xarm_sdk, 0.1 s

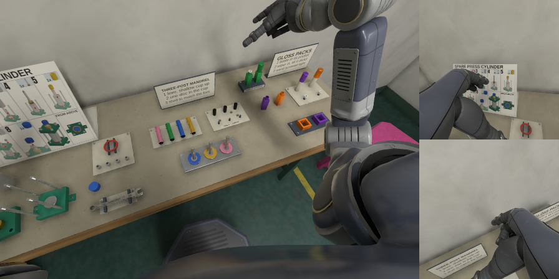R 533 -242 385, 40 63 -66, 83 -55 -2, 72, tips 15 -12 123, 15 105 124, 6 44 79, -10 40 71, -21 37 65. L 365 322 407, 45 -25 -86, -76 -61 -22, 96, tips 15 12 123, 21 -106 124, 4 -106 125, -13 -107 122, -28 -104 102. Base. Head -14 59. Camera 98 -17 635, 50 -13 -86, -25 -97 0
right.set_servo_cartesian([533.3, -242.3, 385.3, -178.2, -48.4, 55.1])
right.set_gripper_position(635)
right.move_thumb(15.1, -12.2, 123.0)
right.move_index(15.2, 105.3, 123.7)
right.move_middle(6.1, 43.8, 78.8)
right.move_ring(-9.9, 39.9, 70.7)
right.move_little(-21.5, 37.5, 65.3)
left.set_servo_cartesian([365.3, 322.3, 406.7, -165.5, -27.7, -58.5])
left.set_gripper_position(850)
left.move_thumb(15.0, 12.0, 123.1)
left.move_index(21.1, -105.6, 124.2)
left.move_middle(4.0, -106.2, 125.3)
left.move_ring(-12.6, -106.9, 121.5)
left.move_little(-28.2, -104.4, 102.2)
base.move(0.0, 0.0, 0.0)
head.move(-14.5, 58.8)

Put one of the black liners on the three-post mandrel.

right.set_servo_cartesian([533.4, -242.0, 384.4, -178.7, -48.2, 55.7])
right.set_gripper_position(625)
right.move_thumb(15.0, -9.6, 123.5)
right.move_index(15.1, 100.5, 124.4)
right.move_middle(6.1, 43.8, 74.6)
right.move_ring(-9.8, 39.8, 67.7)
right.move_little(-21.4, 38.5, 59.7)
left.set_servo_cartesian([365.6, 322.3, 406.7, -165.4, -27.7, -58.5])
base.move(-0.1, -0.1, 0.0)
head.move(-14.4, 58.8)
